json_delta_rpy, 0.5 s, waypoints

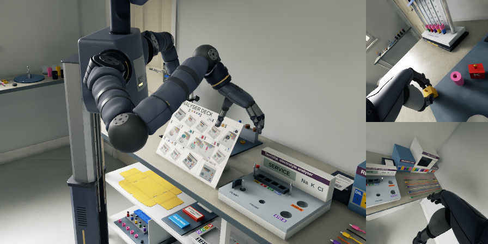R 486 -256 459, 0 0 -100, 100 0 0, 96, tips 15 -12 123, 21 106 124, 4 106 125, -13 107 122, -28 104 102. L 125 678 40, 0 0 -100, 63 -78 0, 17, tips 16 -32 124, 24 -64 125, 6 -63 126, -10 -40 62, -21 -39 56. Base. Camera 491 -1295 894, -15 91 -39, 98 17 3

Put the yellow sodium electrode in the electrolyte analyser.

{"right": {"position": {"x": 0.1, "y": 0.1, "z": 0.2}}, "left": {"position": {"x": 18.7, "y": -4.1, "z": 41.7}, "rotation": {"roll": 0.0, "pitch": 0.1, "yaw": -1.0}, "grip": 0.02, "thumb": {"thumb_x": 1.7, "thumb_y": -20.2, "thumb_z": -7.4}, "index": {"index_x": -2.0, "index_y": 11.0, "index_z": -4.1}, "middle": {"middle_x": 0.0, "middle_y": 12.0, "middle_z": -5.0}, "ring": {"ring_x": 0.1, "ring_y": -0.8, "ring_z": -4.7}, "little": {"little_x": 0.1, "little_y": -1.1, "little_z": -3.5}}}
